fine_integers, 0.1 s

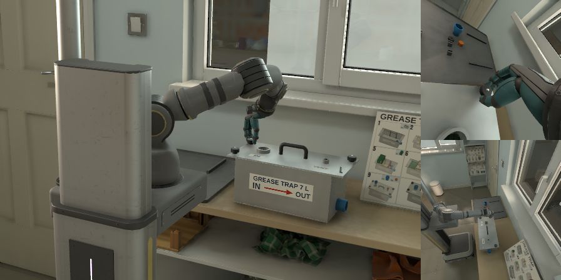R 555 -81 170, 0 0 -100, 67 74 0, 24, tips 13 21 104, 18 58 105, 4 56 105. Base. Camera -1167 -706 692, 88 39 -28, 42 -91 3
55515,-8078,16988,11355,29288,-40,2362,1275,2099,10435,1760,5816,10536,367,5626,10475,0,0,0

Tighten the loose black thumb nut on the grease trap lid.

55515,-8093,16949,15680,27224,-38,2038,1266,2362,10413,1760,5616,10436,367,5726,10475,-1,-3,-1
